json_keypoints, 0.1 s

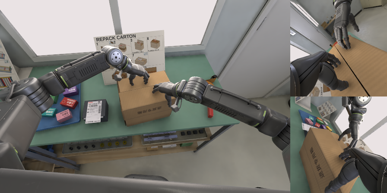R 477 -48 1029, 7 8 -99, 67 73 11, 81, tips 12 -11 103, 18 89 104, 3 91 105, -10 90 102, -23 88 86. L 558 64 1034, 0 0 -100, -29 96 -1, 50, tips 13 -8 104, 19 -71 105, 4 -71 105, -10 -71 103, -23 -73 92. Base. Head 4 56. Camera 125 5 1569, 55 4 -83, 7 -100 0
{"right": {"points": [468.7, -57.5, 1148.3, 443.7, -85.1, 1023.7, 511.1, -11.2, 1034.4], "thumb": [12.5, -10.6, 103.2], "index": [17.5, 89.0, 103.9], "middle": [3.1, 91.4, 105.4], "ring": [-10.5, 90.0, 102.0], "little": [-23.3, 87.6, 85.8]}, "left": {"points": [557.0, 64.9, 1154.0, 547.4, 98.1, 1033.8, 567.7, 30.7, 1034.1], "thumb": [12.8, -7.8, 104.2], "index": [19.3, -71.0, 105.5], "middle": [3.6, -70.6, 105.0], "ring": [-10.2, -71.3, 102.6], "little": [-23.0, -72.9, 91.7]}, "base": [0.0, 0.0, 0.000], "head": [0.067, 0.983]}

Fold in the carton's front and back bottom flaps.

{"right": {"points": [450.2, -68.4, 1177.6, 431.2, -88.9, 1050.5, 498.0, -15.9, 1068.5], "thumb": [12.6, -10.4, 103.3], "index": [17.7, 89.6, 104.2], "middle": [2.3, 90.7, 105.7], "ring": [-10.1, 90.3, 102.3]}, "left": {"points": [571.2, 69.2, 1191.1, 561.5, 103.1, 1071.2, 581.7, 35.5, 1071.1], "thumb": [12.8, -7.8, 105.0], "index": [18.5, -70.1, 105.5], "middle": [3.8, -70.5, 105.3], "ring": [-10.1, -70.8, 102.5], "little": [-22.9, -72.6, 91.6]}, "base": [0.1, 0.0, 0.000]}
